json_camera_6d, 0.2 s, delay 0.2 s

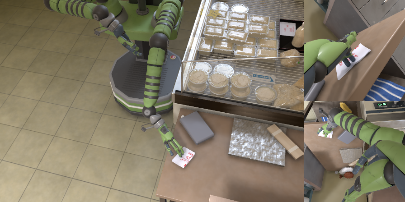R -70 -242 1527, 66 55 -51, 32 40 86, 38, tips 16 3 146, 16 79 144, 7 33 81. L 122 265 1781, 42 75 51, -50 -28 82, 0, tips 63 -122 85, 23 -110 143, 6 -104 143. Camera 2183, -6 -62 -79
{"right": {"position": [-0.070, -0.242, 1.527], "rotation": [-0.674, 0.734, -0.088, 0.323, 0.399, 0.858], "gripper": 0.038, "thumb": [0.016, 0.003, 0.146], "index": [0.016, 0.079, 0.144], "middle": [0.007, 0.033, 0.081]}, "left": {"position": [0.122, 0.265, 1.781], "rotation": [-0.759, 0.599, -0.255, -0.498, -0.280, 0.821], "gripper": 0.000, "thumb": [0.063, -0.122, 0.085], "index": [0.023, -0.110, 0.143], "middle": [0.006, -0.104, 0.143]}}

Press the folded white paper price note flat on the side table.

{"right": {"position": [-0.070, -0.242, 1.527], "rotation": [-0.674, 0.733, -0.088, 0.322, 0.399, 0.859], "gripper": 0.039, "thumb": [0.015, 0.002, 0.146], "index": [0.016, 0.079, 0.144], "middle": [0.007, 0.033, 0.081]}, "left": {"position": [0.122, 0.244, 1.758], "rotation": [-0.761, 0.598, -0.253, -0.502, -0.294, 0.813], "gripper": 0.000, "thumb": [0.062, -0.122, 0.085], "index": [0.023, -0.110, 0.143], "middle": [0.006, -0.101, 0.144]}}
